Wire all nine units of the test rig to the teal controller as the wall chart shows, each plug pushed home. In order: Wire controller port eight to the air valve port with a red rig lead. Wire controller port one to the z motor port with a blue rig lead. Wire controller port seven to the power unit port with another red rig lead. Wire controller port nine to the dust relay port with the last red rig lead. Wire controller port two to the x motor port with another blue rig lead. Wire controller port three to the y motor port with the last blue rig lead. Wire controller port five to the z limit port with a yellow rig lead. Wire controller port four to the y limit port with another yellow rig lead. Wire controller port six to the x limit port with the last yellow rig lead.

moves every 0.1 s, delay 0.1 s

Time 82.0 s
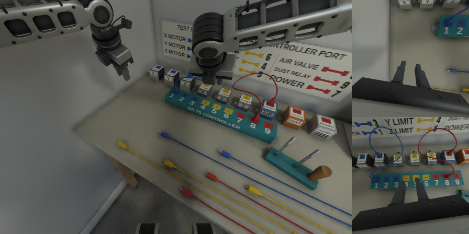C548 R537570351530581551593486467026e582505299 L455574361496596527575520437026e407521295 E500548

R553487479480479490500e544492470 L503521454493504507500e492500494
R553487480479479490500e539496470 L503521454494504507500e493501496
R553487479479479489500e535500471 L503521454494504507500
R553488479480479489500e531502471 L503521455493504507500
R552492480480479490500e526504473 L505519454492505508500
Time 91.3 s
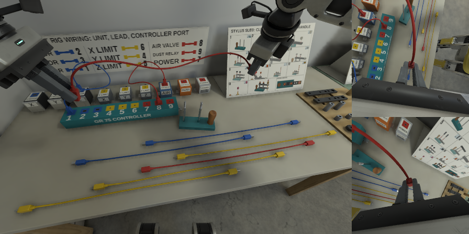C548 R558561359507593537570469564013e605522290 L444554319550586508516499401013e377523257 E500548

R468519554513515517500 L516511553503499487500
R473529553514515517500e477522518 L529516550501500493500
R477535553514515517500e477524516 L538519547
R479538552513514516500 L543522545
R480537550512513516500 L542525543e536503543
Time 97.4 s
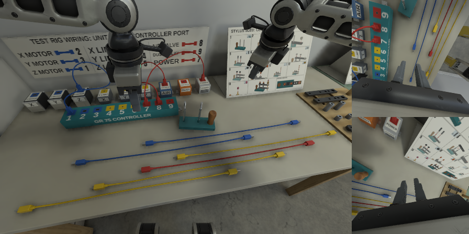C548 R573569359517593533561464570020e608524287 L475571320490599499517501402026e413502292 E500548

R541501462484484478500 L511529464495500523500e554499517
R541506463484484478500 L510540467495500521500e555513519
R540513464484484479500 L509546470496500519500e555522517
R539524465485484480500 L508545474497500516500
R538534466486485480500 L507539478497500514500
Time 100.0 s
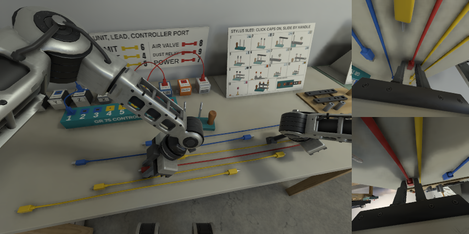C548 R625614320575565513483500599020e623538269 L477615295439579490516499401026e455526307 E500548

hold
R501502500500500500480 L499501500500500500474
hold
hold
L500501500
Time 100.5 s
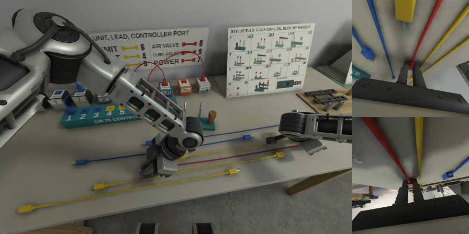C548 R625614320575564513483500599013e623538269 L477615295439579490516500401013e455526307 E500548

hold
hold
R500496500 L501495500
R498489500 L502488501500499500500
R492476503501501502500 L501477504502498497500
R487466506503503505500 L498468509505497494500
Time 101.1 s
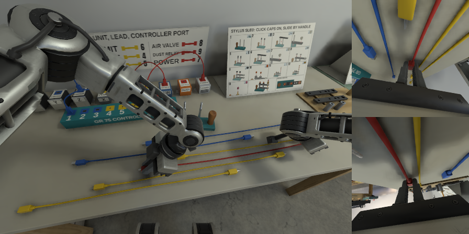C548 R625612320575565513483500599013e623537268 L477613295439579489517500401013e454524306 E500548

R481458512505506508500 L493460516508494491500
R476453516506508511500 L487455521510491488500
R472450521507509513500 L482452526513489484500e442459480
R469449524507510515500 L479451529514488482500e437463472
R469449525508511516500 L478450531515488482500
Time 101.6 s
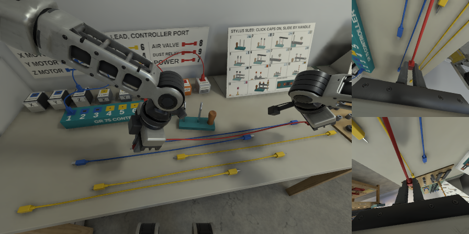C548 R614589327565575512495488599013e624530267 L472591304458591497531511405013e433505301 E500548

R469449525508511516500e489481516 L478450532515488482500
R468450525508511516500e486479518 L479450532515488482500
R467452526508511515500 L481451533515488482500
R464460529508511515500 L485456538515489483500
R459470532508510515500 L491461544515489483500e480502482
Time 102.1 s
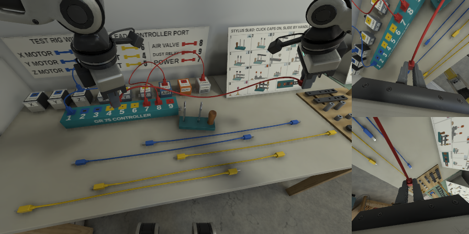C548 R596562340542590513521476595013e617520277 L460563322490598518557521420013e402497281 E500548

R454483535508509514500 L499468550514489484500e493501494
R450492538508509513500 L505473555513490485500e502503504
R447498540507509513500 L509477559512490485500e508504511
R445500541507509514500 L511478559513491485500e511504514
R445503540508510514500 L513483554513491486500e512505515
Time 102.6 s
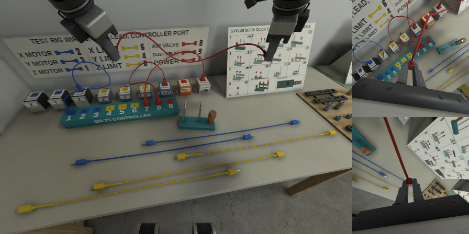C548 R567552362518596521547473584013e596516295 L460544353514588545579518441013e400499281 E500548

R446506539509510515500 L517491546512491487500e513505515
R446510539510511517500 L525505533511492488500e513506514
R447516539511513519500 L532518518510493489500e512507513
R448521538512514521500 L539532503508494490500e513508514
R448523536512515522500 L544542493507495491500e516510517
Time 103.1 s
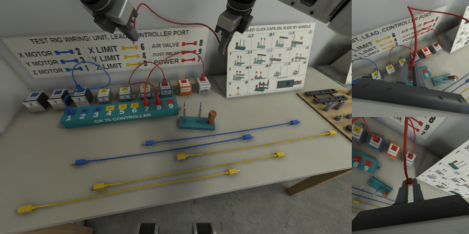C548 R540556381496594533569478569013e580520303 L471544371523574563589510456013e405501287 E500548

R451526535512515521500 L545547490506496492500
R455529533512514520500 L541549490506496493500
R464535526510511516500 L532552492505496494500
R475540518507508511500 L523554494503497495500e514537517
R486544511504504506500 L512554496502499497500e510536512
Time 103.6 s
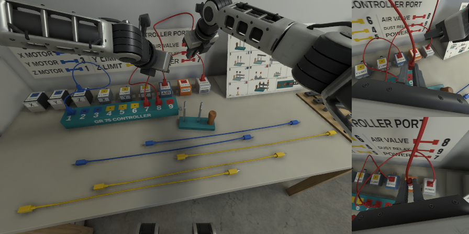C548 R515572398475580554589496546013e566533307 L492570367526563573593502465013e415513298 E500548

R495546505502502503500 L505551498e506536508
R500541501 L501543500e504532505
R501532500 L500533500e504523503
R500521499 L499522500e502514502
R500512499 L500512499e502507502
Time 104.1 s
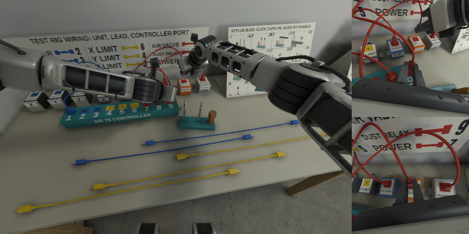C548 R511593401473576558591501542013e561545306 L495594366527561574594500465013e419530302 E500548

R501505500 L500505500
R501502500
hold
hold
hold
